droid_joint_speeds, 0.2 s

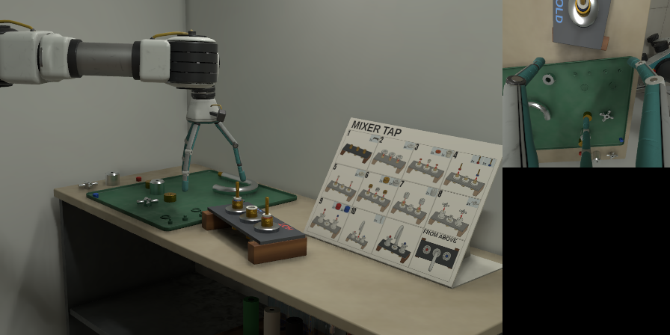R joints 90 78 -95 114 87 -85 -79, 484 -452 102, 0 -1 -100, -43 90 0, 175, tips 0 -96 199, 83 48 199, -84 48 199. Torso joints 369. Base. Camera -1182 -1189 571, 91 34 -24, 35 -94 1

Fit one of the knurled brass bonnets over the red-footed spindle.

[-0.03, -0.15, 0.00, -0.04, -0.02, 0.02, 0.11, 0.06, 0.000, 0.052, 0.002, -0.040, -0.025, 0.000, 0.045, -0.025, 0.000, 0.000, 0.000, 0.000, 0.00]
